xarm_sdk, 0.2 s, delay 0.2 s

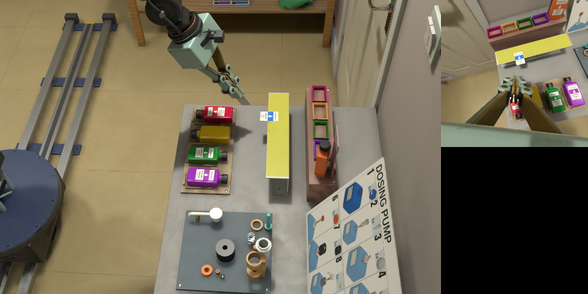R 973 -2 144, 46 0 -89, -34 -93 -17, 0. Camera 1080 -990 1204, -10 60 -80, 99 8 -6
arm.set_servo_cartesian([973.0, -1.7, 143.8, -169.2, -25.1, -24.6])
arm.set_gripper_position(0)

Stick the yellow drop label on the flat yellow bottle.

arm.set_servo_cartesian([961.4, -12.2, 140.4, -179.8, -19.1, -0.1])
arm.set_gripper_position(1)
